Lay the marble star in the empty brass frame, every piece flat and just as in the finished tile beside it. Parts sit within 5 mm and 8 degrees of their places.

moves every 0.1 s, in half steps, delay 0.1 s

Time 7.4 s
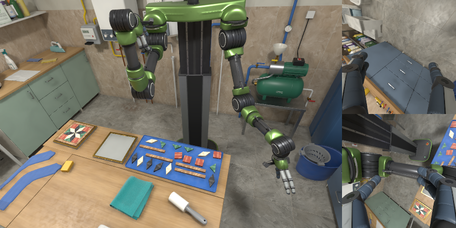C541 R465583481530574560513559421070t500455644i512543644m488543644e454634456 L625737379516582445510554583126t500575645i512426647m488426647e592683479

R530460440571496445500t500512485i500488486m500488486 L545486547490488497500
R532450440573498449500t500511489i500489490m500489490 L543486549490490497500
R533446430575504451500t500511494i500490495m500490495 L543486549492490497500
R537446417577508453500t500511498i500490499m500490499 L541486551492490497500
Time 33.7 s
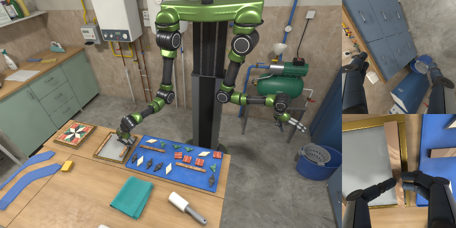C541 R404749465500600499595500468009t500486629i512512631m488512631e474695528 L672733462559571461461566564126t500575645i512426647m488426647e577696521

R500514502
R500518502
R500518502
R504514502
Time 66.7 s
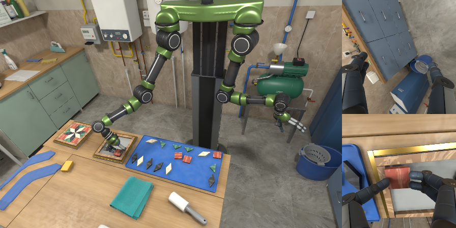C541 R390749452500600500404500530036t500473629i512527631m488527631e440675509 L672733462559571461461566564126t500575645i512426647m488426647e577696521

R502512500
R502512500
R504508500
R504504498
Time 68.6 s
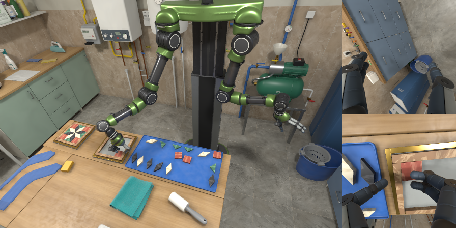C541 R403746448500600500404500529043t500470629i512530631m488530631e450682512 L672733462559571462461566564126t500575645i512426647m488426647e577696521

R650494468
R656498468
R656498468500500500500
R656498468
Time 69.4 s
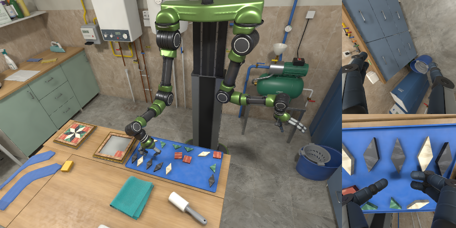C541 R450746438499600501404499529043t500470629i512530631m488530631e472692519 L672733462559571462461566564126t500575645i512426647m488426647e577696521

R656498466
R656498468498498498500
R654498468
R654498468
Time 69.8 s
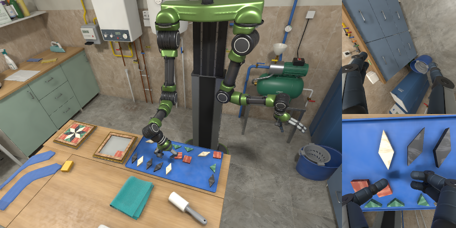C541 R479746431499600500404499528043t500470629i512530630m488530631e482694520 L672733462559571462461566564126t500575645i512426647m488426647e577696521

R654498468
R656498468
R654498468
R654500468
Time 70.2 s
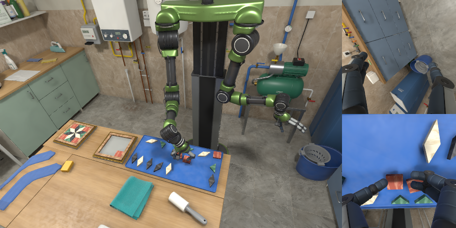C541 R504745426499600500404499528043t500470629i512530630m488530631e488693517 L672733462559571462461566564126t500575645i512426647m488426647e577696521

R654500468
R652504468
R638514471
R621524476500498498500
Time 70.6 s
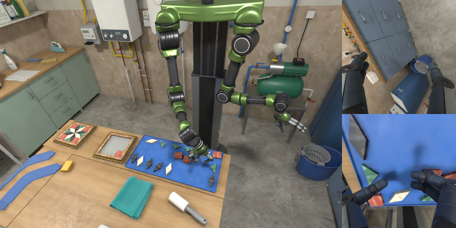C541 R529747420499600500404499528043t500470629i512530631m488530631e496690510 L672733462559571462461566564126t500575645i512426647m488426647e577696521

R589528482
R561526488
R534524494
R514520499
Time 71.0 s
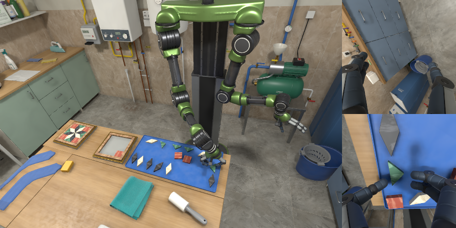C541 R542751417500600501404499527043t500470629i512530630m488530631e501687504 L673734462559571462461566564126t500575645i512426647m488426647e577696521

hold
R500506502
hold
hold
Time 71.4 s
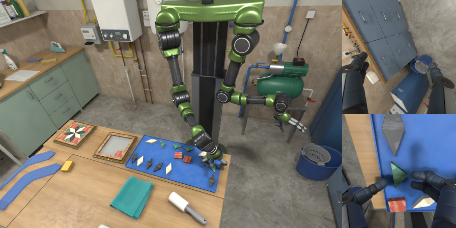C541 R542753417500600500404500527043t500470629i512530630m488530631e501687504 L672733462559571462461566564126t500575645i512426647m488426647e577696521

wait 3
R496498504
hold
hold
R496498502
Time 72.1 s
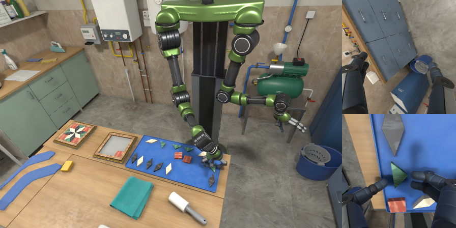C541 R542753417500600500404500527043t500470629i512530630m488530631e501687504 L672733462559571462461566564126t500575645i512426647m488426647e577696521

hold
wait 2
R498508500t500504500i500496500m500495499
R496518500i500495500m500494499
Rt500505500i500495500
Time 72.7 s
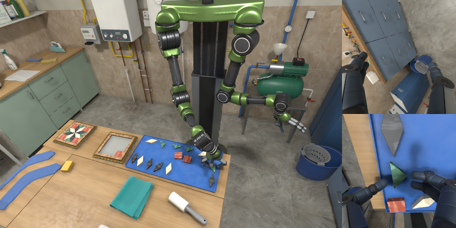C541 R542753417500600500404500527042t500471629i512529631m488529631e501687504 L672733462559571462461566564126t500575645i512426647m488426647e577696521

Rt500501500i500499500m500499500
Rt500504499i500498499m500497499
R500500502t500501500i500499500m500499500
Rt500504498i500497499m500497499
Rt500499501i500499501m500500501
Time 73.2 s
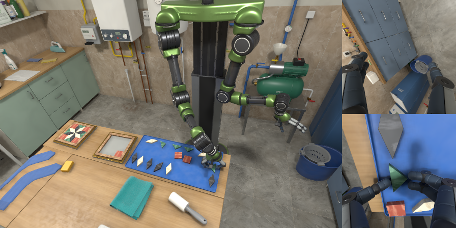C541 R541756417500600500404500527031t500476629i512524630m488523630e501687504 L672733462559571462461566564126t500575645i512426647m488426647e577696521

Rt500504501i500496501m500496501
Ri500496501m500496501
Rt500504500i500495500m500495500
R498498502t500505500i500495500m500495500
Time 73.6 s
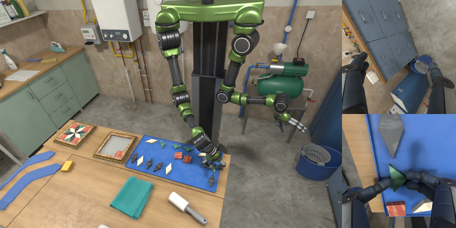C541 R541756417500600500404500527023t500480629i512520631m488519631e501687504 L672733462559571462461566564126t500575645i512426647m488426647e577696521

Rt500505500i500495500m500495500
Rt500505500i500495500m500495500
Rt500500499i500499499m500499499
Rt500503498i500497498m500497498
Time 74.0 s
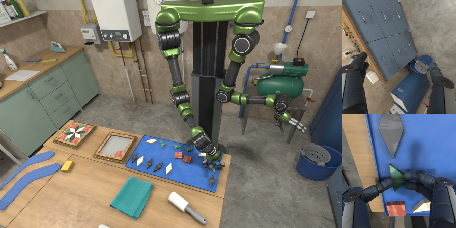C541 R541755417500600500404500527016t500483630i512517632m488517632e501687504 L672733462559571461461566564126t500575645i512426647m488426647e577696521

R498498502t500504497m500496497
R500492502t500505498i500496498
R500482502i500495498m500495498
R500470502t500506497
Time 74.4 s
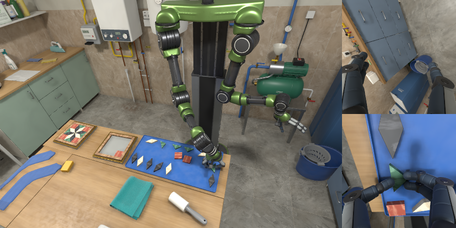C541 R541755417500600500404500527016t500483629i512517631m488516631e501687504 L672734462559571462461566564126t500575645i512426647m488426647e577696521

R492466505498502500500t500507497
R478466507498506500500t500508496i500494497m500494497
R455470513500512500500
R429468519500520500500
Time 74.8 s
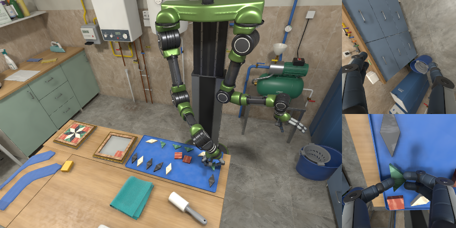C541 R540750417500600500404500529016t500483629i512517631m488516631e500688505 L673734462559571462461566564126t500575645i512426647m488426647e577696521

R399470525500528500500
R374478530500534500500
R354488536500540500500
R346494538500542500500
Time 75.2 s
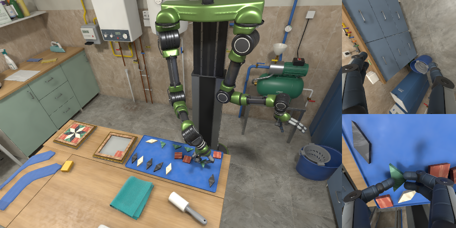C541 R523746421500600500410500544016t500483629i512517631m488516631e494691513 L672733462558571461461566564126t500575645i512426647m488426647e577696521

R342498539500542500500
R344498538500542500500
R344500538500542502500
R344500538502544502500
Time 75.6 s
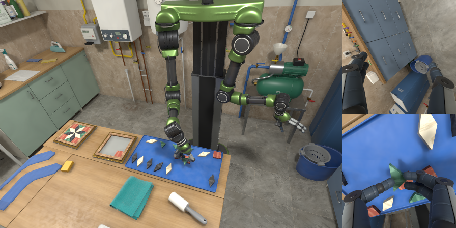C541 R494745427501600499425501566016t500483629i512517631m488516631e487695525 L672733462559571461461566564126t500575645i512426647m488426647e577696521

R344500538500544502500
R342500539500544502500
R342500539500542502500
R342498537500542502500
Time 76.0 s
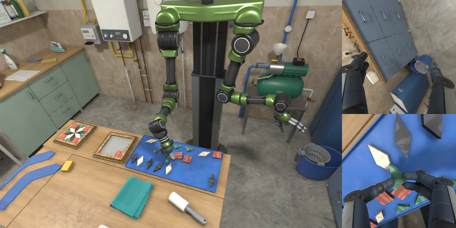C541 R469746433501600500444501583016t500483629i512517631m488516631e483696531 L672733462559571461461566564126t500575645i512426647m488426647e577696521

R344498536500542502500
R344498536500544502500
R344500538500544502500
R342500539500544502500
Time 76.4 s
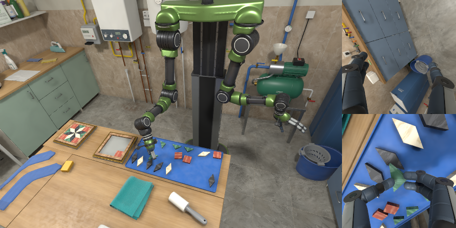C541 R446746438500600500463501593016t500483629i512517631m488516631e481696531 L672733462559571461461566564126t500575645i512426647m488426647e577696521

R344498538500542500500
R344498536500542500500
R344498536500542502500
R344498536500544502500
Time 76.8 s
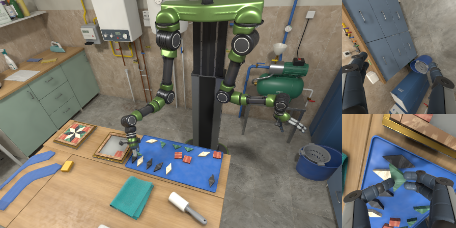C541 R420746444501600499486501599016t500483629i512517631m488516631e474695529 L672733462559571461461566564126t500575645i512426647m488426647e577696521

R344498538500544502500
R344498538500544502500
R352500536500540502500
R366504533500536502500
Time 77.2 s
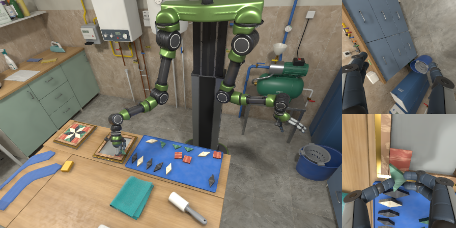C541 R395746450501600499511500599016t500483629i512517631m488516631e463692525 L672733462559571461461566564126t500575645i512426647m488426647e577696521

R390506527500530502500
R417506522500524502500
R449508513500516502500
R474510508
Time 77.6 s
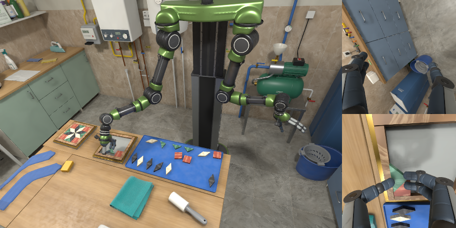C541 R376748454500600500529500596016t500483629i512517631m488516631e451687521 L672733462559571461461566564126t500575645i512426647m488426647e577696521

R492510503
R500506502
hold
hold
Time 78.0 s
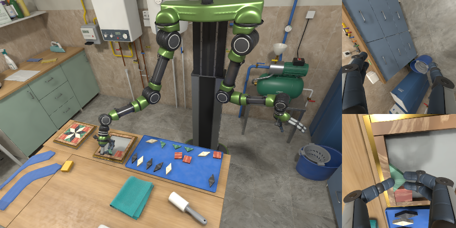C541 R374749455500600500530500595016t500483629i512517631m488516631e451686521 L672733462559571461461566564126t500575645i512426647m488426647e577696521

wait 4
R504498500t500509495m500493497
hold
hold
hold
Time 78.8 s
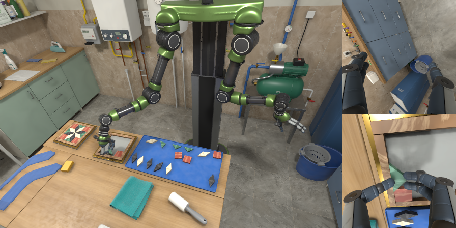C541 R375749454500600500530500595016t500483629i512517631m488516631e451686521 L672733462559571461461566564126t500575645i512426647m488426647e577696521

R504498502500500498500
R504500502
R504506500
R502510500
R502514500
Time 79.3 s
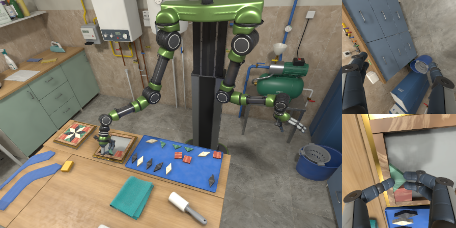C541 R375750454501600500530500595016t500483629i512517631m488516631e451686521 L672733462559571461461566564126t500575645i512426647m488426647e577696521

R502514502
R502510500
R502504498
R502500496
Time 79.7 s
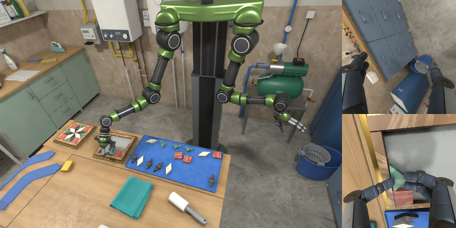C541 R375752454501600500530500595016t500483629i512517631m488516631e450686520 L672733462559571461461566564126t500575645i512426647m488426647e577696521

hold
hold
hold
R502496502t500507496i500495498m500495498
R502492502t500502499i500498499m500498499
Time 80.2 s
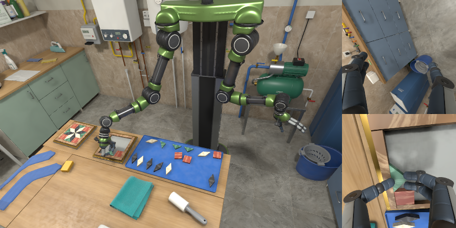C541 R375752454501600500530500595016t500483629i512517631m488516631e450686520 L672733462559571461461566564126t500575645i512426647m488426647e577696521

R502486502t500499500i500501500m500501500
R504480502t500498500i500502500m500502500
R516476497500494500500t500496500i500504500m500504500
R531476490500486500500t500491500i500509500m500510500
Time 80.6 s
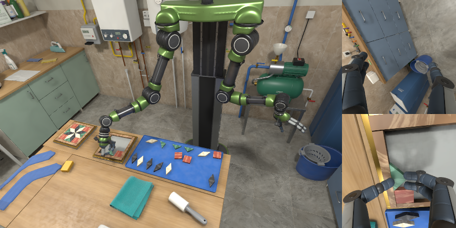C541 R375751454501600500530500595018t500482629i512517631m488517631e451686520 L672733462559571461461566564126t500575645i512426647m488426647e577696521

R559476482500474500500t500491501
R584476472500462500500
R614480462500450500500t500497500
R637488455500442500500
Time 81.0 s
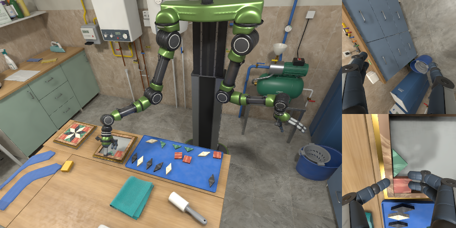C541 R383747451500600500518500598035t500473630i512525631m488526631e454688521 L672733462559571461461566564126t500575645i512426647m488426647e577696521

R649492450500436500500
R655496448500434500500
R655498448500432500500
R655500448500432498500
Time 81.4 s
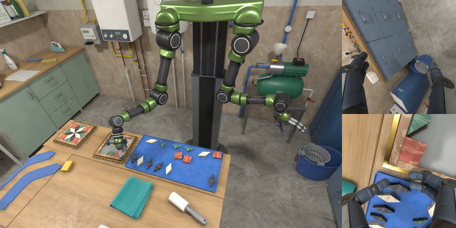C541 R406746443500600500484500599037t500472629i512526631m488527631e464691522 L672733462559571462461566564126t500575645i512426647m488426647e577696521

R653498448500434498500
R653498448500434498500
R653498450500434498500
R655498450500432498500
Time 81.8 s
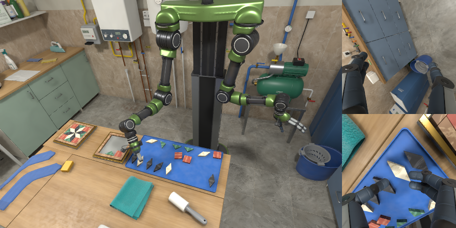C541 R431746434500600500448499586037t500472629i512526631m488527631e470692520 L672733462559571462461566564126t500575645i512426647m488426647e577696521

R655500450500432498500
R651504450498434498500
R637514455498440498500
R618524460498448498500
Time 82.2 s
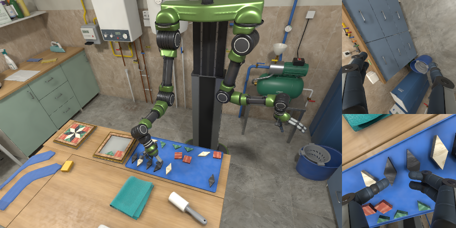C541 R459746424500600500417500556037t500472629i512526631m488527631e476691514 L672733462559571462461566564126t500575645i512426647m488426647e577696521

R588528470500462500500
R563528480500474500500
R535524490500486500500
R516522497500492498500
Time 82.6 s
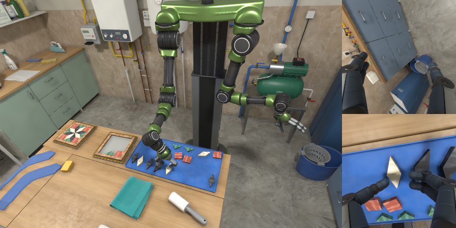C541 R474751419499600500407499537037t500472629i512526631m488527631e479690509 L672733462559571462461566564126t500575645i512426647m488426647e577696521

R504514502
hold
hold
hold
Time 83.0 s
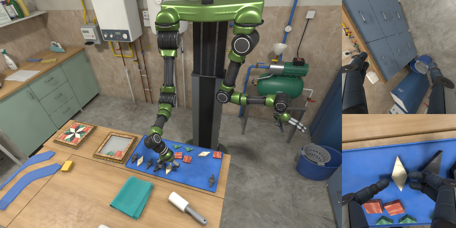C541 R475753419500600500406500535037t500472629i512526631m488527631e479689509 L672733462559571461461566564126t500575645i512426647m488426647e577696521

hold
hold
hold
R498500502
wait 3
R498500500
R498502498
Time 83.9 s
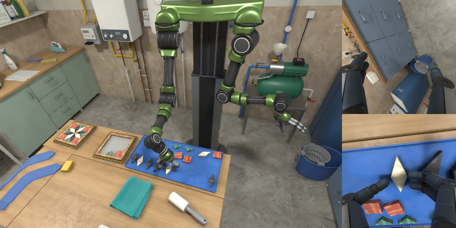C541 R475753419500600500406500535037t500472629i512526631m488527631e479689509 L672733462559571462461566564126t500575645i512426647m488426647e577696521

R498508498
R500514500
R500514502
R500508502
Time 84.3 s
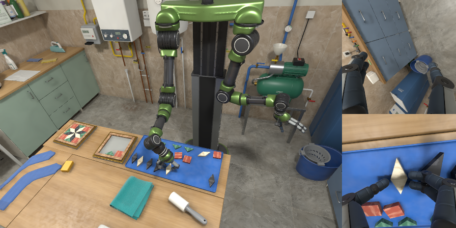C541 R474755419500600500406500535037t500472629i512526631m488527631e478689508 L672733462559571461461566564126t500575645i512426647m488426647e577696521

hold
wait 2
Rt500505500i500495500m500494500
hold
Rt500505500i500495500
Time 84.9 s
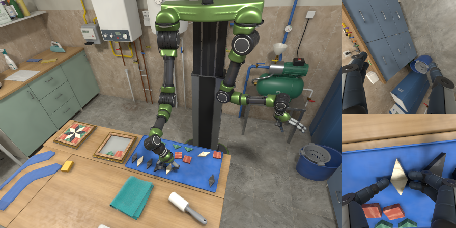C541 R474756419500600500406500535035t500473629i512525631m488526631e478689508 L672733462559571461461566564126t500575645i512426647m488426647e577696521

Rt500505500i500495499m500494499
Rt500505500i500495500m500494500
Rt500500501i500495500m500499500
Rt500501500i500499500m500499499
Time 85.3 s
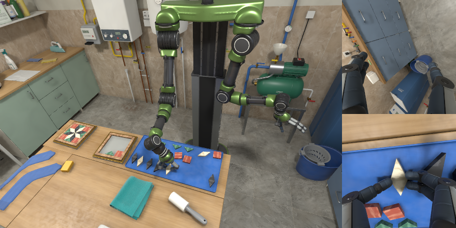C541 R474756419500600500406500535024t500479629i512519631m488520631e478689508 L672733462559571461461566564126t500575645i512426647m488426647e577696521

Rt500503498i500498498m500497498
Rt500507496i500496497m500494497
Rt500508496i500494497m500493497
R500498502t500508496
R500492502m500492497
R500482502
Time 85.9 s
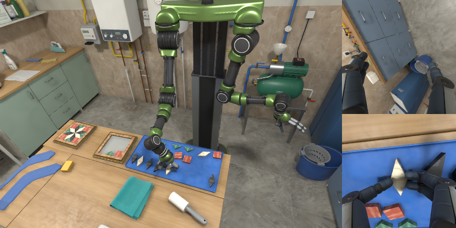C541 R474755419500600500406500535023t500480629i512519631m488520631e478689508 L672733462559571461461566564126t500575645i512426647m488426647e577696521

R500470502
R494466506500504500500
R485468511500510500500
R463470520500524500500
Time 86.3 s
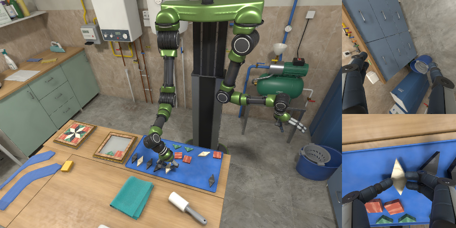C541 R474751419500600500407500536023t500480629i512519631m488520631e479689508 L672733462559571462461566564126t500575645i512426647m488426647e577696521

R440468532500538500500
R415470548500554500500
R394476559500568500500
R380486568500578500500
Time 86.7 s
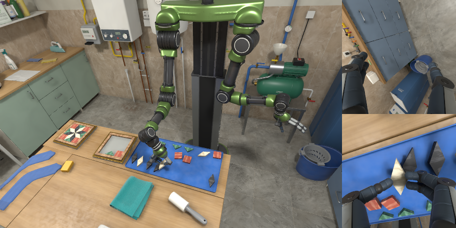C541 R462746425500600500420500560023t500480629i512519631m488520631e477692517 L672733462559571461461566564126t500575645i512426647m488426647e577696521

R372494571500582500500
R370498571500582502500
R370498571500582502500
R370498571500584502500
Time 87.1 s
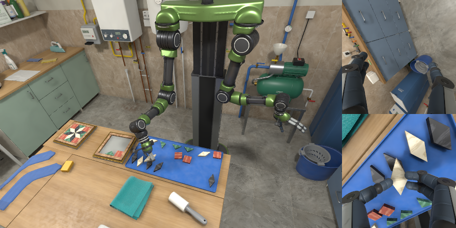C541 R440745436501600500455500589023t500480629i512519631m488520631e476695526 L672733462559571461461566564126t500575645i512426647m488426647e577696521

R370500571500584500500
R370498571500584502500
R370500571500584502500
R370500571500584502500
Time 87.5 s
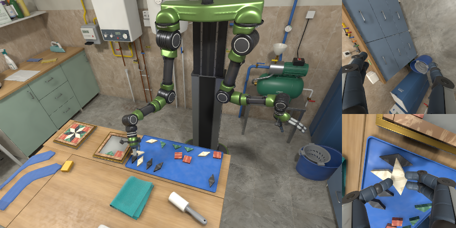C541 R422746446501600500496500600023t500480629i512519631m488520631e475696530 L672733462559571461461566564126t500575645i512426647m488426647e577696521

R370500569500584502500
R376502566500580502500
R388504562500572502500
R407506550500560502500
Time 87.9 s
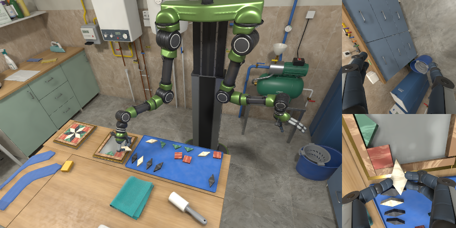C541 R401746457501600500542500591023t500480629i512519631m488520631e472695532 L672733462559571461461566564126t500575645i512426647m488426647e577696521

R430506537500544502500
R456508525502530502500
R477512514
R490510507
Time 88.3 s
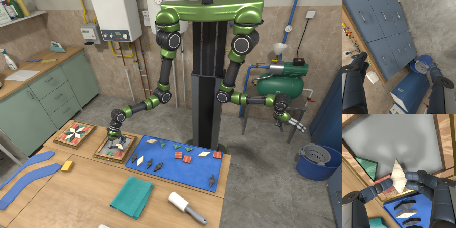C541 R389748464500600500564500577023t500480629i512519631m488520631e468694531 L672733462559571461461566564126t500575645i512426647m488426647e577696521

R498506502
hold
hold
hold
hold
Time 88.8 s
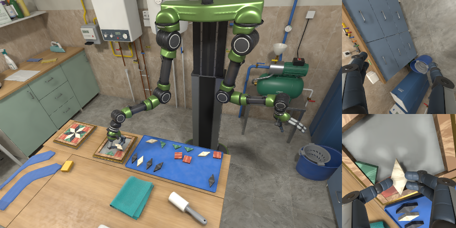C541 R388749464500600500564500577023t500480629i512519631m488520631e468694530 L672733462559571461461566564126t500575645i512426647m488426647e577696521

hold
R504498502
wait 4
R502502502498500498500
R502504502498502498500
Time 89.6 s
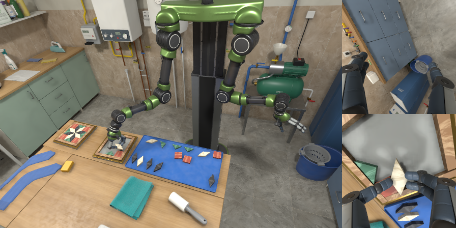C541 R389749464500600500564500577023t500480629i512519631m488520631e468694531 L672733462559571461461566564126t500575645i512426647m488426647e577696521

R502510504
R502512504
R502514502
R500512500
